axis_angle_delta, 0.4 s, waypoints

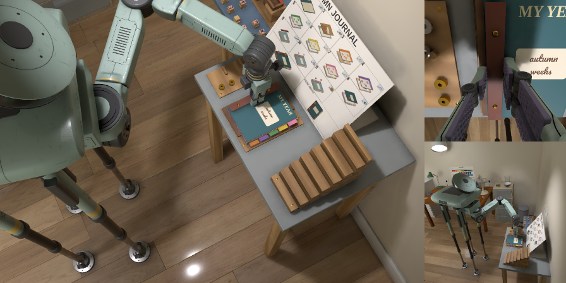R 664 94 832, 0 -1 -100, 25 -97 0, 21. Base. Camera 425 -567 2198, 5 37 -93, 98 -22 -3

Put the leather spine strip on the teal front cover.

position: 0.0 0.0 -0.5; rotation: 0.21 -0.98 -0.06 0.1; gripper: 0.0
base: 0.0 0.0 0.0
